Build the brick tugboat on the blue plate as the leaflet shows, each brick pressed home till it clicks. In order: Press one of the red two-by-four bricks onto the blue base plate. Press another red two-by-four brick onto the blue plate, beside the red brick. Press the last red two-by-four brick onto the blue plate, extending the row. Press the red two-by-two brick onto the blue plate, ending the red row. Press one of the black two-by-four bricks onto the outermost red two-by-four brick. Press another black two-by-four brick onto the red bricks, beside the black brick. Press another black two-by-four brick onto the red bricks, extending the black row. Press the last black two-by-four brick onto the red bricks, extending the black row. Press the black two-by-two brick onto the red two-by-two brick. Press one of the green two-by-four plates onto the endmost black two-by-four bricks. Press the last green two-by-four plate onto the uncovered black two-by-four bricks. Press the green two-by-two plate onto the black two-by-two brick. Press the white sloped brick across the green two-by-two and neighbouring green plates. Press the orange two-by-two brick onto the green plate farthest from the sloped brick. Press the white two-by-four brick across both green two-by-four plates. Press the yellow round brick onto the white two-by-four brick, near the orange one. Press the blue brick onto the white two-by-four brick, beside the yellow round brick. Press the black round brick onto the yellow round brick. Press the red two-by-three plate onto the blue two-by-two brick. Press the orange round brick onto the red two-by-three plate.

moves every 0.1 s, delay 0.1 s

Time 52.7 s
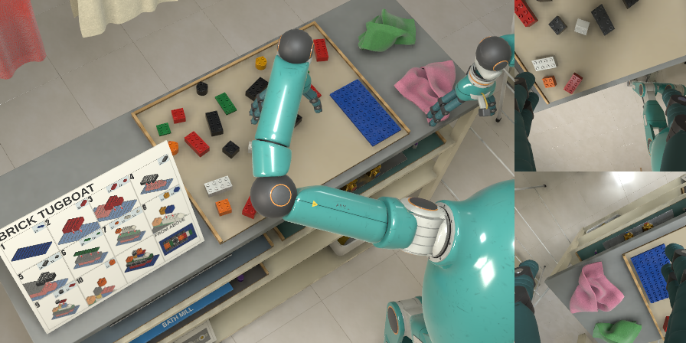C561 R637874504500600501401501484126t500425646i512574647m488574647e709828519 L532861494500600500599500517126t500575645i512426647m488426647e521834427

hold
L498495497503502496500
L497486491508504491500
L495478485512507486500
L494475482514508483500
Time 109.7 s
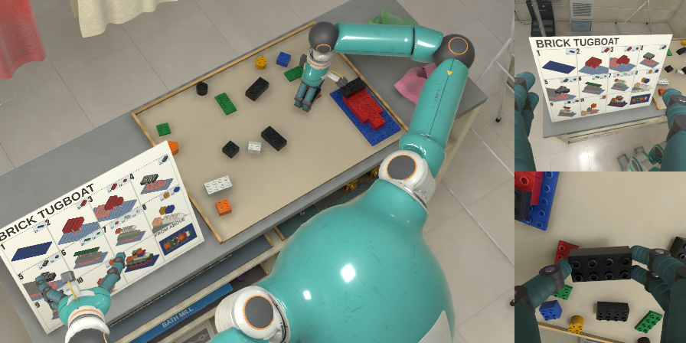C561 R555905536500600501445500416057t500463645i512537646m488537647e629842522 L433832384479558578593488534126t500575645i512426647m488426647e481848295

R550497513500519500500
R547498511499517499500
R539500509499514499500
R531502508500512500500
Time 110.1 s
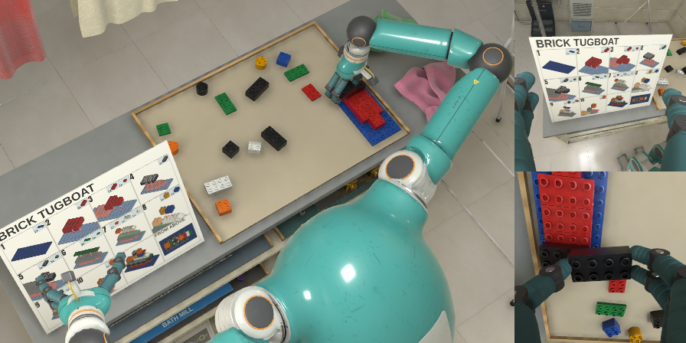C561 R577904540500600500424500435057t500463645i512537646m488537647e645834510 L433832384479558578593488534126t500575645i512426647m488426647e481848295

R520505505500508500500
R511507503500504499500
R504505501
hold
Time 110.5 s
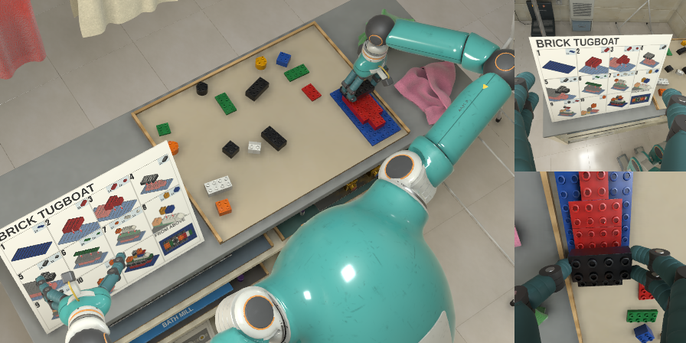C561 R587906542500600500416500445057t500463645i512537646m488537647e649831505 L433832384479558578593488534126t500575645i512426647m488426647e481848295

R500500500
hold
R500501500500500501500
R500505500
R501509500
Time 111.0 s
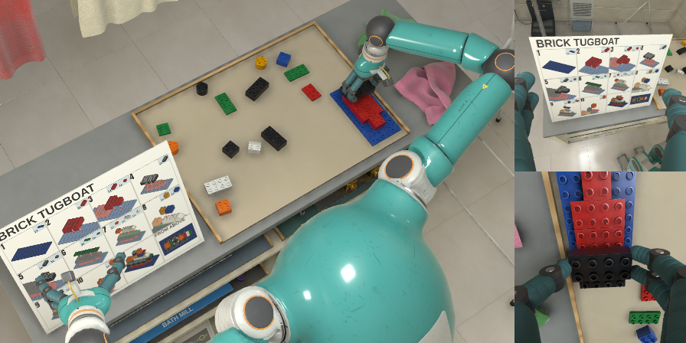C561 R587906542500600500416500445057t500463645i512537646m488537647e649831505 L433832384479558578593488534126t500575645i512426647m488426647e481848295

R500513500
R499514501
R499510501
R500505501
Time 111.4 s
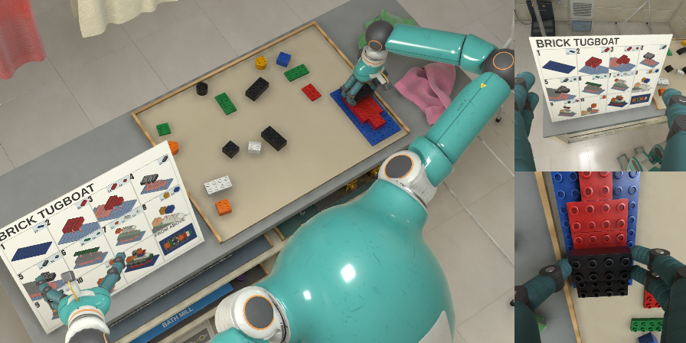C561 R587912543500600500416500445057t500463645i512537646m488537647e648832506 L433832384479559578593488534126t500575645i512426647m488426647e481848295

R500502500
hold
hold
R500506500499500501500
R501511500
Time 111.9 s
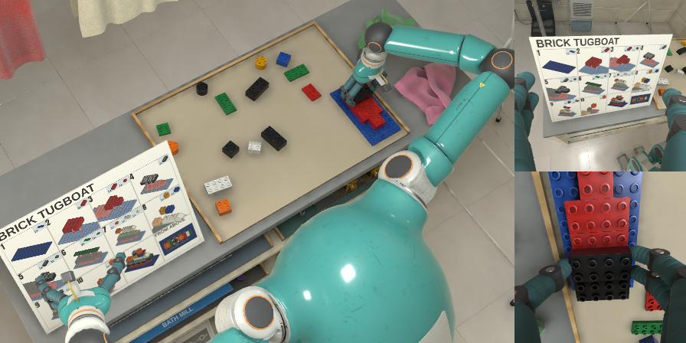C561 R587913543500600500416500445057t500463645i512537646m488537647e648832506 L433832384479558578593488534126t500575645i512426647m488426647e481848295

R501514500499500501500
R501517501499500501500
R500515500
R500516500
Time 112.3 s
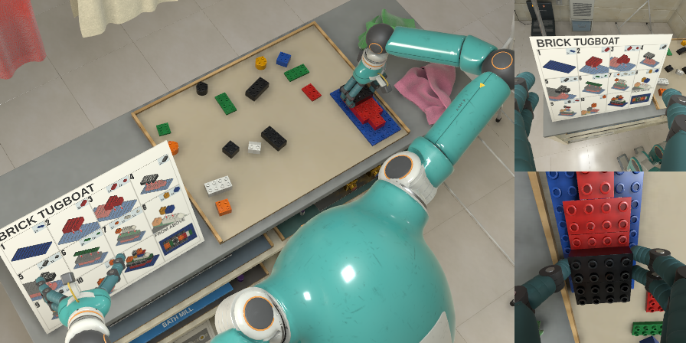C561 R587914543498600500416498445057t500464645i512538646m488538646e648832506 L433832383479558578593488534126t500575645i512426647m488426647e481848295

hold
hold
R500506500t500523495i500481497m500481497
R501498500t500508499i500493500m500494500
R500498500t500499500i500501500m500501500
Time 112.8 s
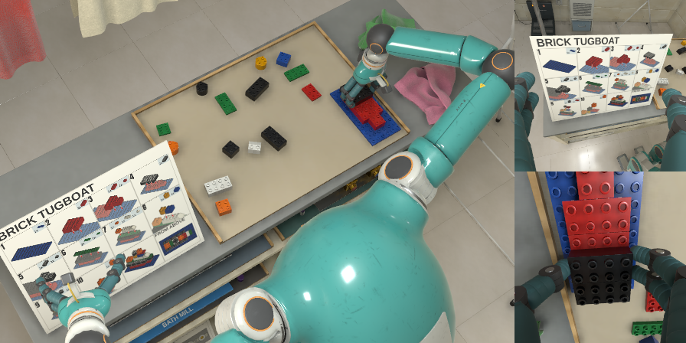C561 R587914543497600500416498445057t500463645i512537646m488538646e649832506 L433832383479558578593488534126t500575645i512426647m488426647e481848295

R500498500t500498500i500502500m500502500
Rt500498500i500503500m500503500
Rt500497500i500504500m500504500
Ri500503500m500503500
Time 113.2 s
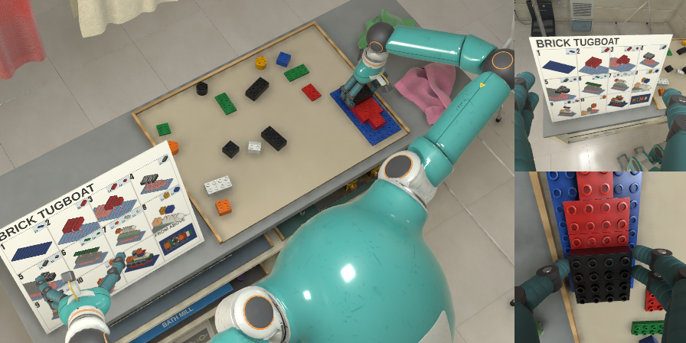C561 R587913543498600499416498445063t500460645i512540647m488540647e649832505 L433832384479558578593488534126t500575645i512426647m488426647e481848295

R500498500t500496500i500503500m500503500
R497488500t500493500i500505500m500505500
R491479501500499500500
R475481502500496500500
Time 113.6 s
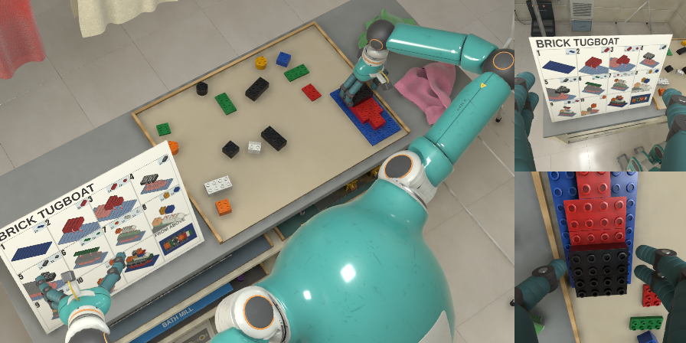C561 R586910543498600499416498445074t500454645i512545647m488545647e649831505 L433832384479558578593488534126t500575645i512426647m488426647e481848295

R458488503500494500500
R449497504500493499500
R446503505500493499500e458520532
R445506505500493499500e454519529
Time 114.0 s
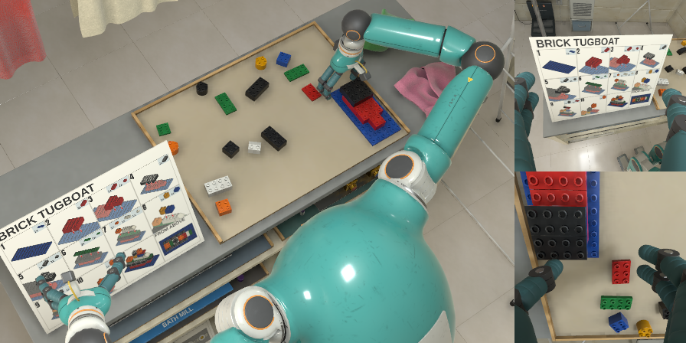C561 R569906545498600499421498438078t500452645i512547647m488547647e640838515 L433832384479559578593488534126t500575645i512426647m488426647e481848295

R445505504501492500500
R446507503500492500500
R446505504500493500500
R448505504501493500500
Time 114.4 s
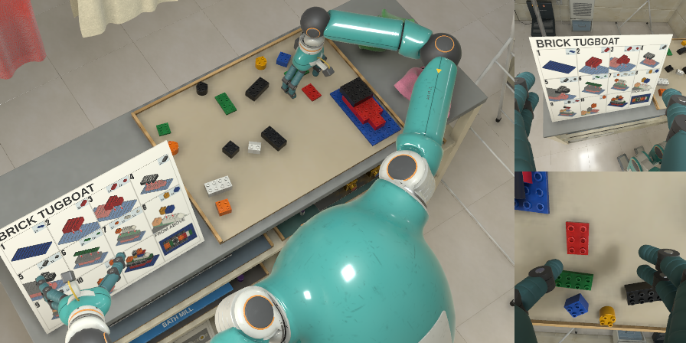C561 R545908548499600499429499430078t500452645i512547647m488547647e620846527 L433832384479559578593488534126t500575645i512426647m488426647e481848295

R451505504501493500500
R458505503501494500500
R466505503501496500500e465505501
R476505502501497500500e477502499
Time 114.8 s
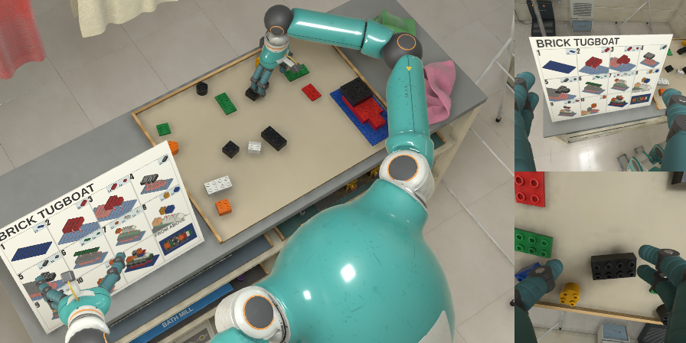C561 R525910550500600499436500423078t500452645i512547647m488547647e599852531 L433832384479559578593488534126t500575645i512426647m488426647e481848295

R484505501
R493503501500499501500
hold
R500500500
